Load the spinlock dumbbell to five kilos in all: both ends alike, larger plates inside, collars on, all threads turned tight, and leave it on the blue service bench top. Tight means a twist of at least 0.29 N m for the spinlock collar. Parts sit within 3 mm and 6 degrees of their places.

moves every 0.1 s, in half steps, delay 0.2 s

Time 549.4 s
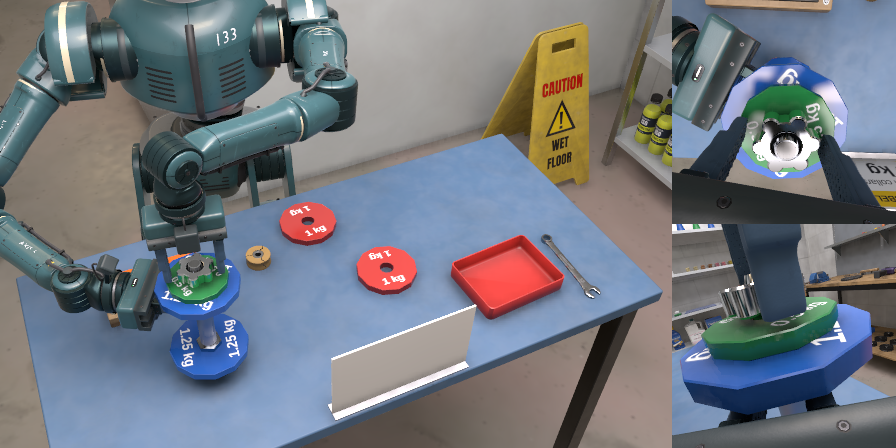C544 R454724440600500490490500400027e344721494 L450710440500600500590499543068e500668494

L500500500500390500500
L500500500500388500500
L500498500497388499500
L502498499499390498500
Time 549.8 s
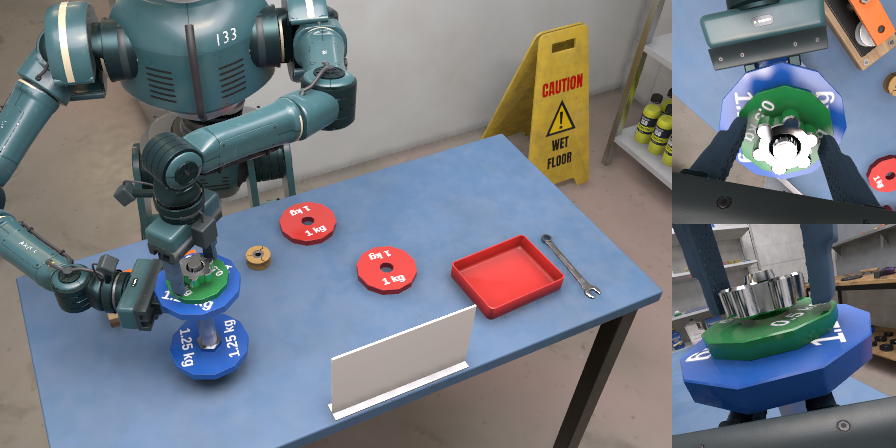C544 R455724440600500490490500400027e344721494 L450710441500600501530499595068e500668494

L500500500500390500500
L500502500500388500500
L500500500499388498500
L500500500499390498500
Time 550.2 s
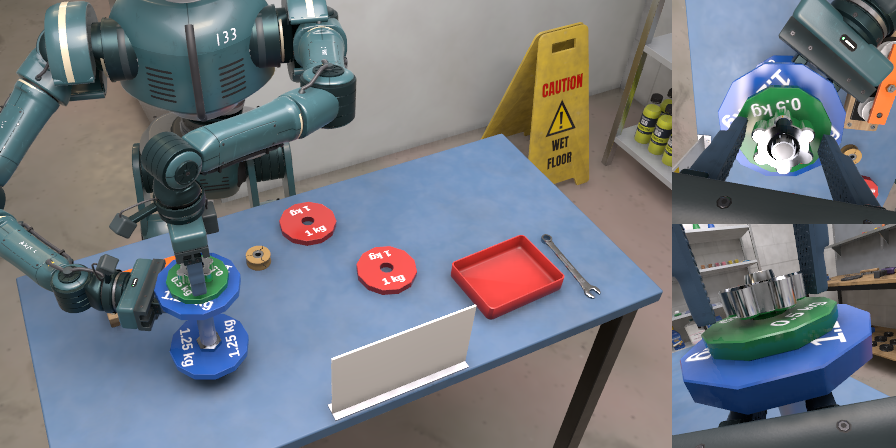C544 R454724440600500490490500400027e344721494 L450710440500600501460499592068e500667494

L498500501500390500500
L500500500498388501500
L502500499499388498500
L500500500499388498500
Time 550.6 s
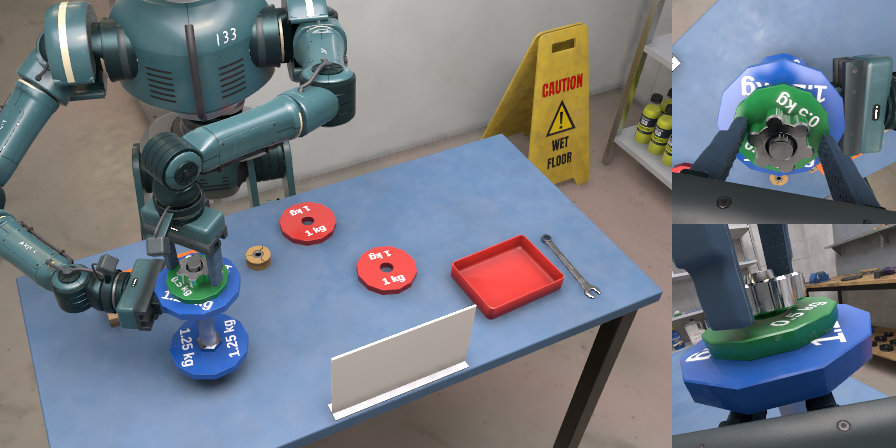C544 R454724440600500490490500400027e344721494 L450710440500600501403500523068e500666495

L498500501500390500500
L500500500500390500500
L503500501499388498500
L500500500499388498500
